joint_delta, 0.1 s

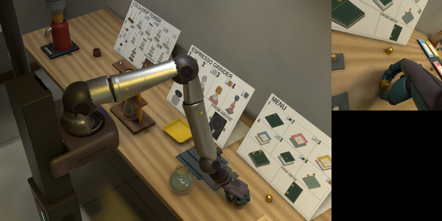R joints 21 81 -26 88 -24 -25 52, 473 -359 15, -1 0 -100, 71 -70 -1, 23, tips 15 25 125, 23 64 126, 6 64 126, -10 41 66, -21 40 60. Torso joints 824. Base. Camera -359 -1049 1377, 44 61 -65, 81 -59 0

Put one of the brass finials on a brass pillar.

R500500500500500500500482t500504500i500495500m500496500l500500500 B500500500
